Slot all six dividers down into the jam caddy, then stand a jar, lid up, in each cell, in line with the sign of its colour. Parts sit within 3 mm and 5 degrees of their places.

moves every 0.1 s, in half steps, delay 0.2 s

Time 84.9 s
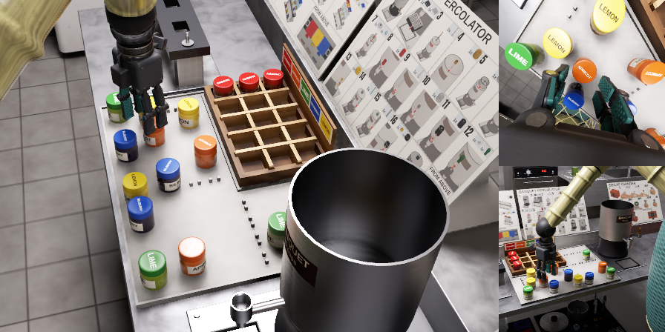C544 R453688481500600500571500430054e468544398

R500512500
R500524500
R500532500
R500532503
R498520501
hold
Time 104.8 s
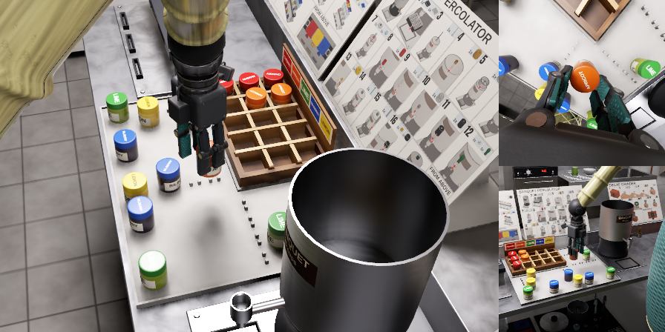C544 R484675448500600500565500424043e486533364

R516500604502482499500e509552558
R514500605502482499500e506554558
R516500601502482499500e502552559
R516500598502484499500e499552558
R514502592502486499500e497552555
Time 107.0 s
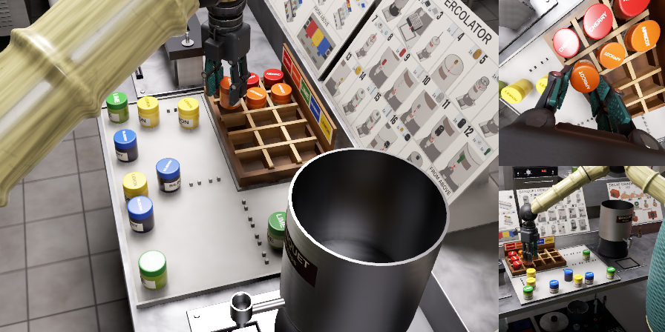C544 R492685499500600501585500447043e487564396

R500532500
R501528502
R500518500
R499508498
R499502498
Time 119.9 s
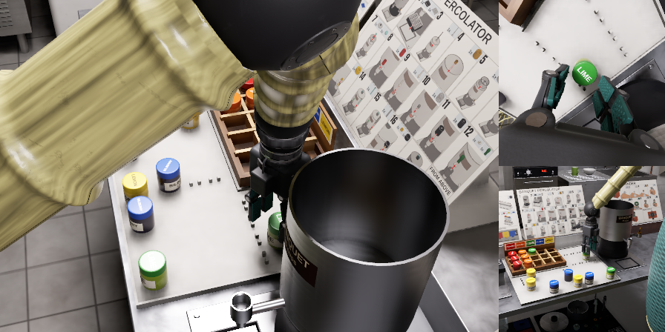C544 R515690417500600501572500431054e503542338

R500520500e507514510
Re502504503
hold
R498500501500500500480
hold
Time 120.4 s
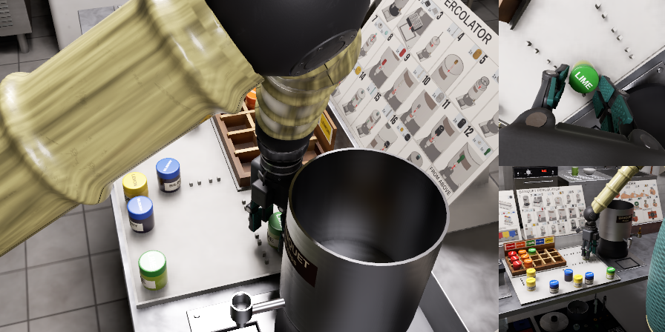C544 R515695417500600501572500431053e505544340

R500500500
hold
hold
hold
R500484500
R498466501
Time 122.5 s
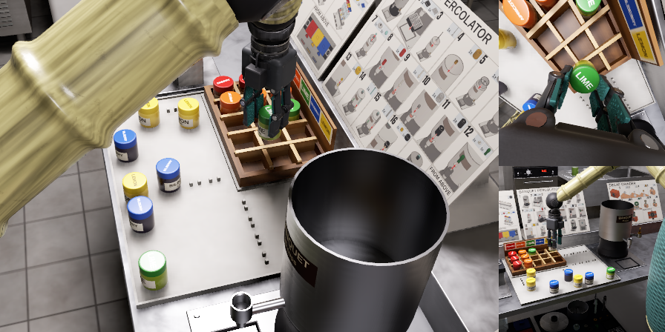C544 R511676474500600500582500443042e497554373

R495514559502496499500e494536542
R497520540503496500500e500532530
R500526523e500524520
R498524511e501518514
R499520506e502514509
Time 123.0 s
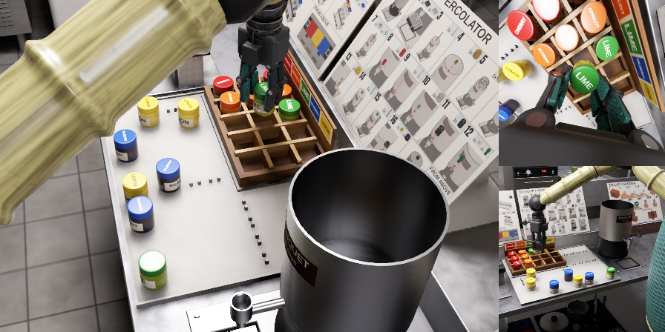C544 R509680489499600500585501447042e496563384

R500512500
R500508497
hold
hold
hold
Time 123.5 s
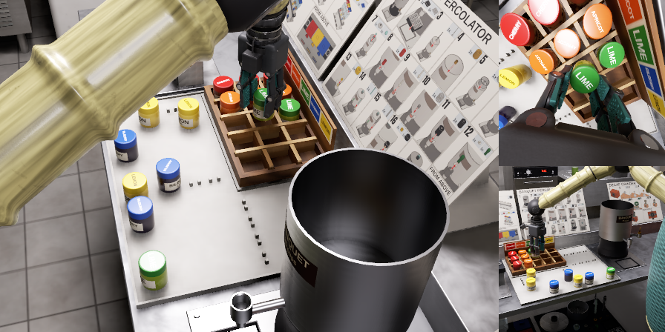C544 R509684490500600501585501447042e496565386

R500504500
R502512499
R502524499
R500532500
R500532500
R500528500
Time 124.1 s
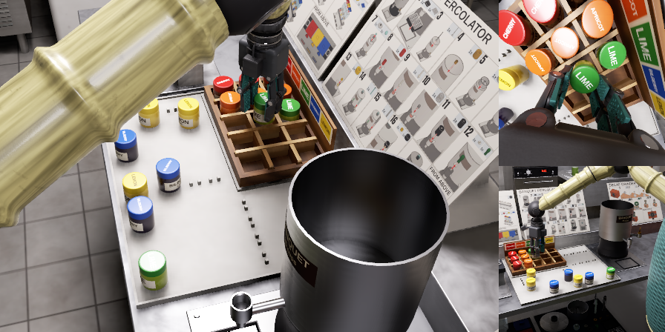C544 R510688489500600501585501447042e496568387

R498518501
R498508501
R500502500
hold
hold
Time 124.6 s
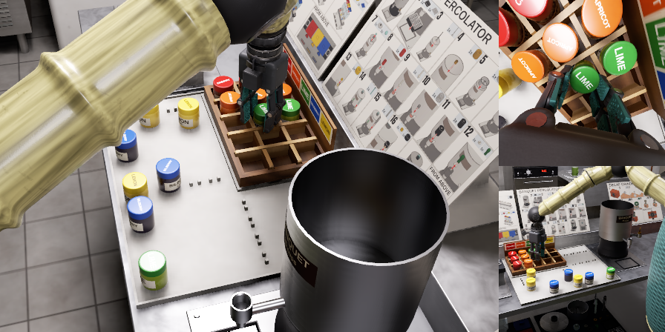C544 R510693490500600501585501447042e496570388

R500502500499500498510
R500502500499500498507
hold
hold
R499490498
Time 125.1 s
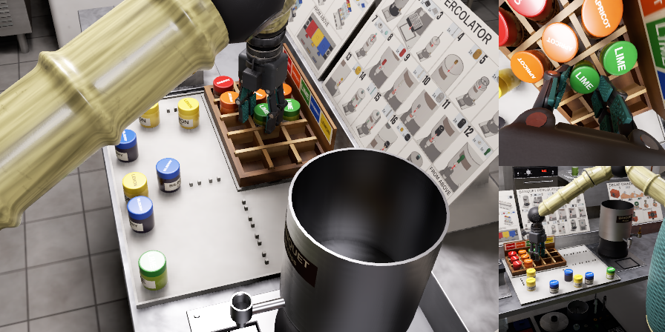C544 R510694490500600500585500447049e496570389

R499476498e504492489
R499460498e504482485
R498448497
R492452486500500500505
R483470468
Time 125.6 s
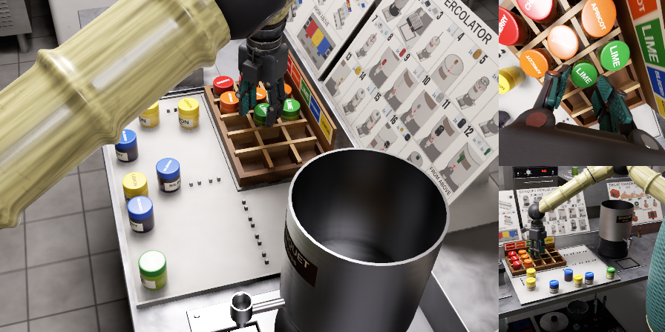C544 R510686489500600501585500447049e496566386

R472490446
R462498426e504454452
R457498413498502501500e503452445
R454498407e498448444
R453498408498502501500e495448446
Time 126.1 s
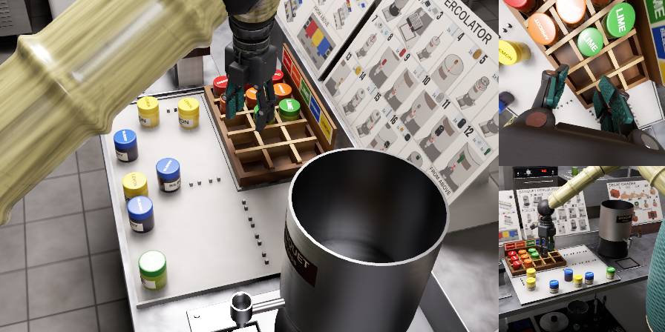C544 R501682473501600501584500446054e496553375

R452498406498502501500e491448449
R453500405498502501500e490452450
R450500405498502501500e487454452
R453500405498502501500e485454454
R452498406498502501500e482454456
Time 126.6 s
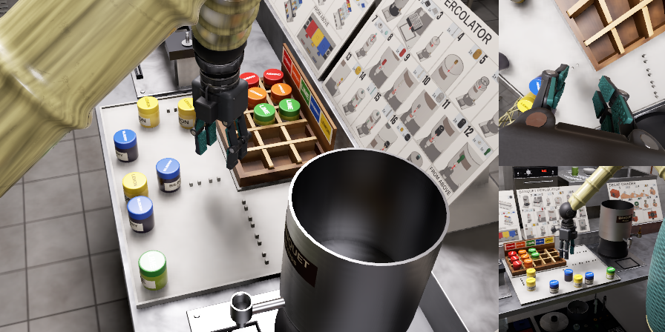C544 R487682444501600501583500445054e493539361

R452500406498502501500e479456458
R452500406498502501500e475458461
R453500405498502501500e472458463
R453500405498502501500e470458467
R454502409498502501500e469462476
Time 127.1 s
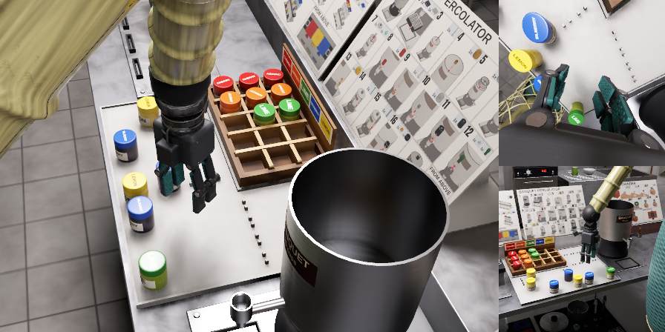C544 R476682421500600501582500443054e486526350

R456506415e468466484
R463510428498502501500e468474497
R471516442e471482512
R479520458e475490524
R485520474e483496528
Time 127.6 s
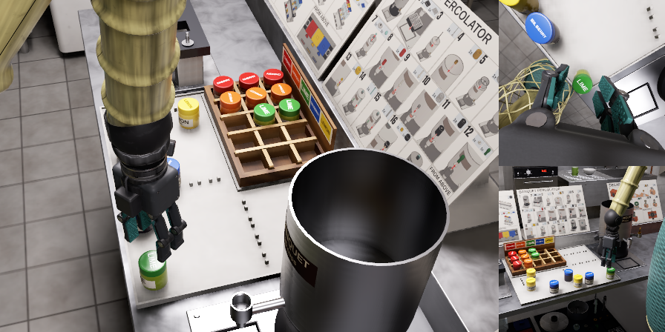C544 R465685398500600501581501442054e476517348

R492514486e490500523
R498508494e495502516
R499506498e499502508
Re500502503
Re500500500
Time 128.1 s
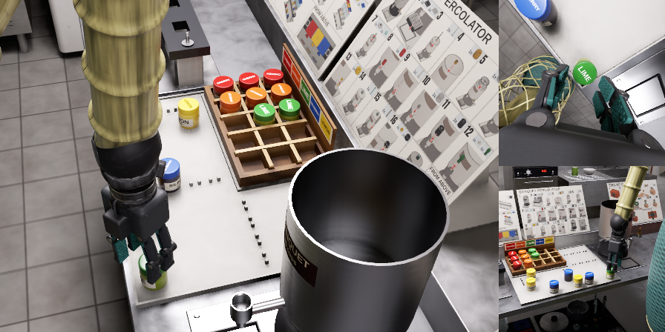C544 R463688395499600500581501442054e473517354

Re500500500
Re500500500
Re500500500
Re500500500
Re500500500
Re500500500
R500506500
R503516500
R504528502
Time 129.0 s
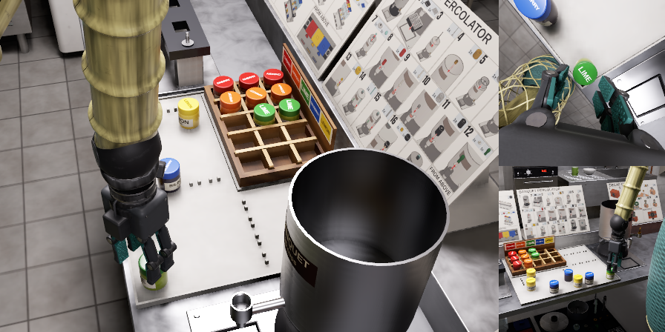C544 R463688396499600500581501442054e473517355

R501534502
R500528500
hold
hold
hold
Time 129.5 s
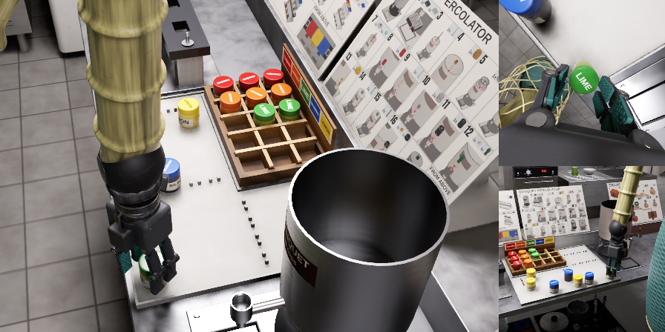C544 R464695396499600500581501442054e470520366

R498500501500500500480
hold
hold
hold
hold
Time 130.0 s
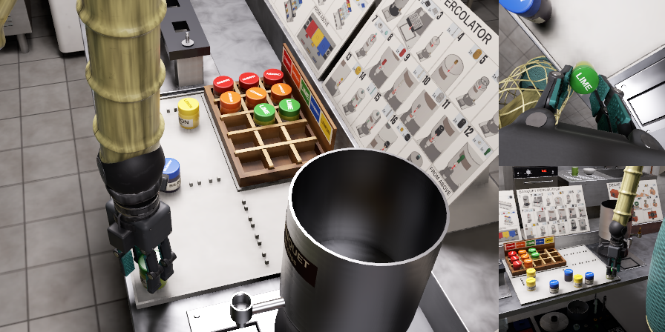C544 R464695396499600500581501442043e470520366

hold
R500486500
R500468500
R501440504e525476404
R505422514e530476380
R513426533e533490397
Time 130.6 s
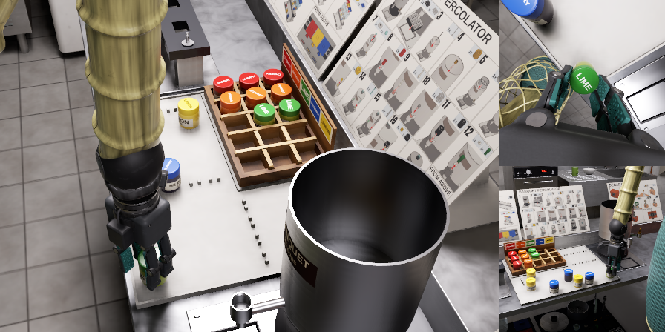C544 R464690396500600500581500442043e472517355

R521446554500500500500e533508440
R527470580500498500500e533522490
R532490591e532532526
R535498599502498499500e529538541
R536500598502498499500e525538546
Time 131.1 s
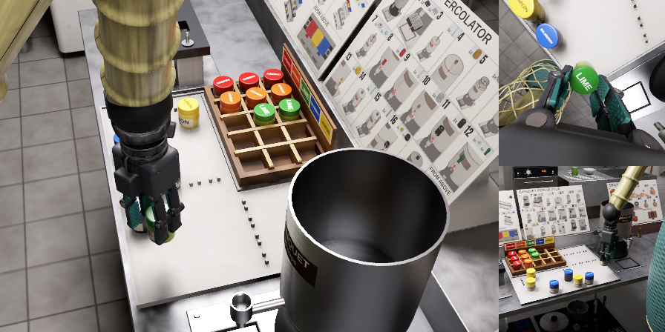C544 R469676410500600500582500442043e481520343

R536500598502498499500e523538548
R535500599502498499500
R534500597502498499500
R535498599502498499500
R535498599e517544550
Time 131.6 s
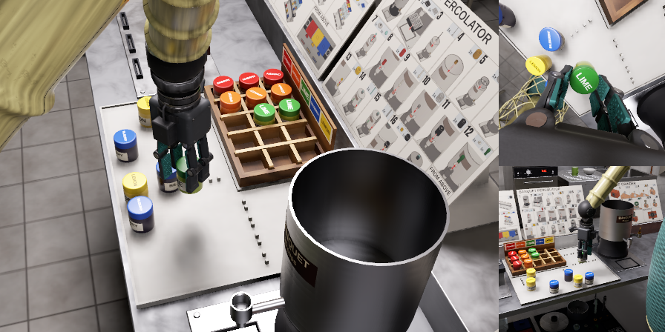C544 R478676437500600499583500444043e487530356

R536500598502498499500
R536500598502496499500
R534500595
R532500591502498499500e506546551
R531502584e506548548
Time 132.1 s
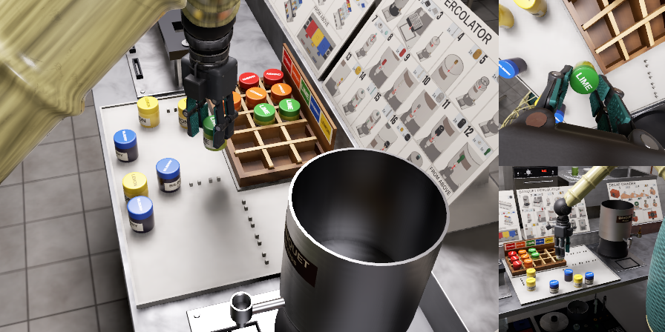C544 R488676464499600499584500446043e490543372

R527508572
R522514559502498499500
R513520538
R507526522
R504526509
